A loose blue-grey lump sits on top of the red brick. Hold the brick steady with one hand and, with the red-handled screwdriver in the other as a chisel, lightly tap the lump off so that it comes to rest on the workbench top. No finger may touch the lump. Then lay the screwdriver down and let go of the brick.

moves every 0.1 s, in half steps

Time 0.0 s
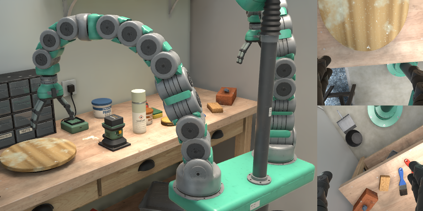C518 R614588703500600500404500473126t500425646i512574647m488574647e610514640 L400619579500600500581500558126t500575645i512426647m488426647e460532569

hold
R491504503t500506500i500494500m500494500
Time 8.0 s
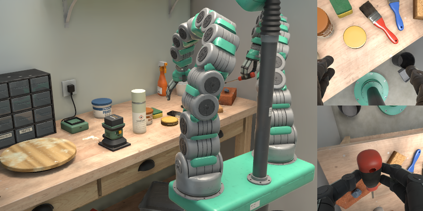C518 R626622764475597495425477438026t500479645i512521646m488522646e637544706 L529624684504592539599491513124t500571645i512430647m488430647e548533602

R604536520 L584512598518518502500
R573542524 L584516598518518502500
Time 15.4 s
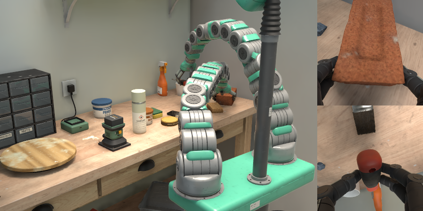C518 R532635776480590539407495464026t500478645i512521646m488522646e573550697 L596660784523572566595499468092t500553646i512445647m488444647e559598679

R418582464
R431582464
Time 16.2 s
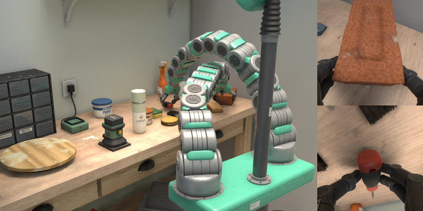C518 R511663765480589541406495465026t500478645i512521646m488522646e552565692 L595660784523572566595499468092t500553646i512445647m488444647e559598679

R497514499
hold
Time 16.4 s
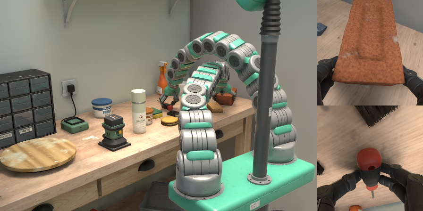C518 R511664765480589541406495465025t500479645i512521646m488519645e552566692 L595660784523572566595499468092t500553646i512445647m488444647e559598679

Rt500524490i500478492m500482494
hold
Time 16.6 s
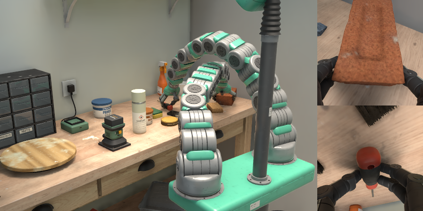C518 R510664765480589542406495465024t500479645i512521646m488519645e552566692 L595660784523572566595499468092t500553646i512445647m488444647e559598679

Rt500519493i500483494m500488496
R502506499t500506498i500494498m500496499
R502504499t500499500i500501500m500501500
Rt500499500i500501500m500501500
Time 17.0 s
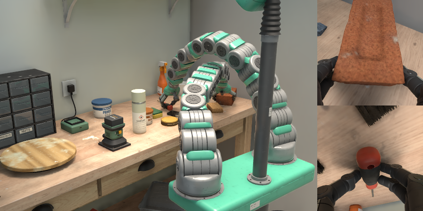C518 R511664765480589541406495465028t500477645i512523646m488520645e552566692 L595660784523572566595499468092t500553646i512445647m488444647e559598679

Rt500499500i500502500m500502500
Rt500498500i500502500m500502500
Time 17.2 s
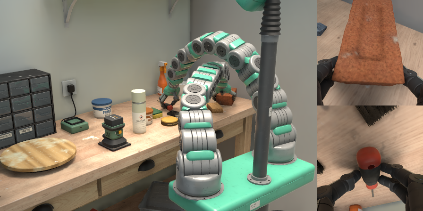C518 R511664765480589541406495465029t500476645i512524647m488521645e552566692 L595660784523572566595499468092t500553646i512445647m488444647e559598679

Rt500494500i500505500m500506501
Rt500487500i500510500m500515501
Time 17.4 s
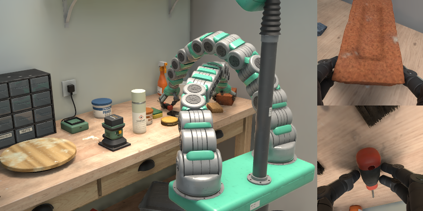C518 R511664765480589541406495465036t500473645i512527647m488524645e552566692 L595660784523572566595499468092t500553646i512445647m488444647e559598679

Rt500485500i500514500m500519501
Rm500513501
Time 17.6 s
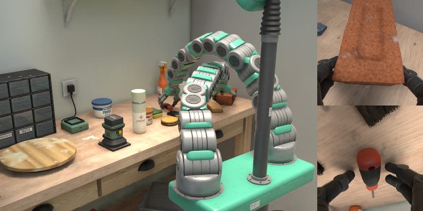C518 R511664765480589541406495465056t500463645i512535647m488537646e552566692 L595660784523572566595499468092t500553646i512445647m488444647e559598679

hold
hold
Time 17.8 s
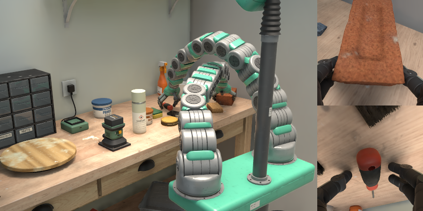C518 R511664765480589541406495465062t500460645i512539647m488540646e552566692 L595660784523572566595499468092t500553646i512445647m488444647e559598679

R503484495 L501498502t500478499i500518500m500518500
R505464490i500501500 L501496502t500493501i500506501m500506501
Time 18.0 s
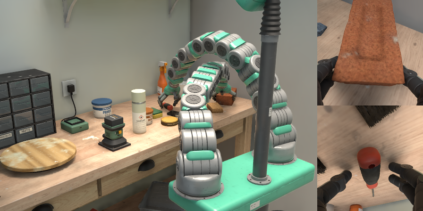C518 R511662764480589541406495465063t500460645i512539647m488540646e552565692 L595660784523572566595499468092t500554646i512444647m488444647e559598679

R507442483 L500496500t500501500i500499500m500499500
R510428480 Lt500501500i500499500m500499500
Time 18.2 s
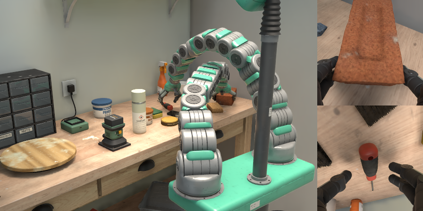C518 R512655762480589541406495465063t500460645i512540647m488540646e554561689 L595660784523572566595499468095t500555646i512443647m488443647e559598679

R511420477 Lt500501500i500498500m500498500
R511426477 L500496500t500501500i500498500m500498500
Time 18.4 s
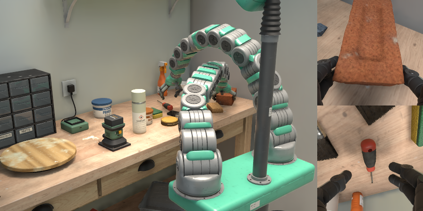C518 R513649760480589541406495465063t500460645i512540647m488540646e556555685 L595660784523572566595499468097t500556646i512442647m488442647e559598679

R507442483 L498484494t500507500i500495500m500494500
R505460490 L495470485t500511500i500489500m500489500
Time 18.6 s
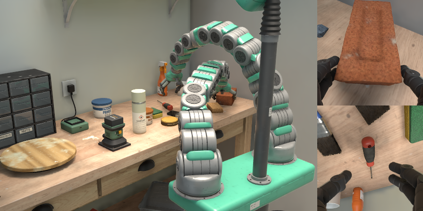C518 R514641758480589541406495465063t500460645i512540647m488540646e558551682 L595657783523572566595499468104t500560646i512439647m488438647e559597678

R504480494 L491452473t500513500i500486500m500487500
L488446464i500491500
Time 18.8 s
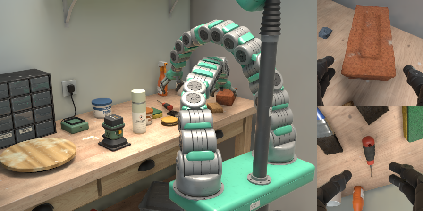C518 R514639758480589541406495465063t500460645i512540647m488540646e559550681 L594652779523572566595499468123t500569646i512429647m488429647e559591676

L490456465t500506500m500497500
L492474471
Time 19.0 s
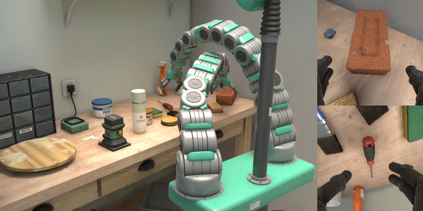C518 R514639758480589541406495465063t500460645i512540647m488540646e559550681 L593648776523572566595499468126t500572646i512428647m488427647e559584671

L494492483
hold
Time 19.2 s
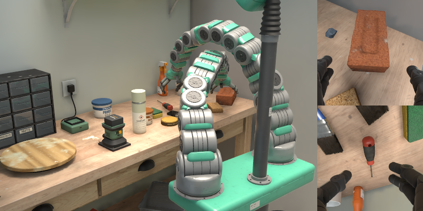C518 R514639758480589541406495465063t500460645i512540647m488540646e559550681 L593647774523572566595499468126t500573646i512428647m488428647e559582669

hold
hold
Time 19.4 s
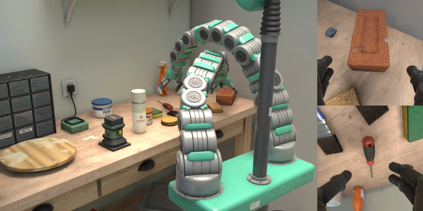C518 R514639758480589541406495465063t500460645i512540647m488540646e559550681 L593647774523572566595499468126t500573646i512428647m488428647e559582670

hold
hold
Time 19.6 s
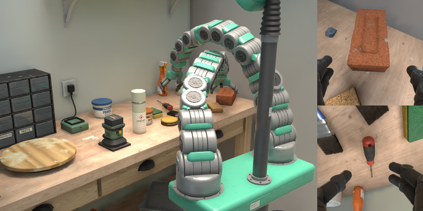C518 R514639758480589541406495465063t500460645i512540647m488540646e559550681 L593647774523572566595499468126t500573646i512428647m488428647e559582670

hold
hold
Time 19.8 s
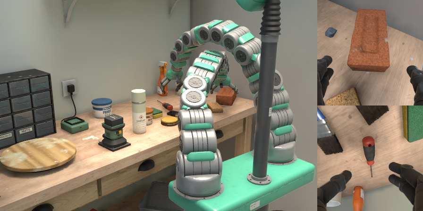C518 R514639758480589541406495465063t500460645i512540647m488540646e559550681 L593647774523572566595499468126t500573646i512428647m488428647e559582670

hold
hold
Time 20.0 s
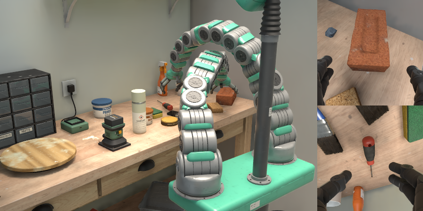C518 R514639758480589541406495465063t500460645i512540647m488540646e559550681 L593647774523572566595499468126t500573646i512428647m488428647e559582670

done
